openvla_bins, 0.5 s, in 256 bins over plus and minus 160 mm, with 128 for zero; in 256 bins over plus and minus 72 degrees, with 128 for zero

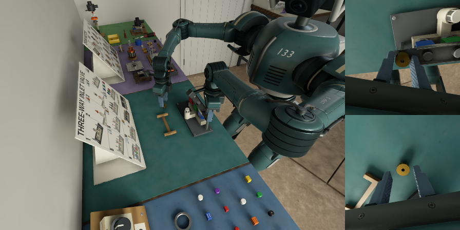R -46 -68 881, 2 70 71, 35 -67 65, 40. L 150 2 725, 3 70 72, 2 -72 70, 29. Base. Camera 617, -3 -70 -71

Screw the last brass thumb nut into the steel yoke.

129 139 139 128 128 128 77 128 128 128 128 128 128 76 128 128 128
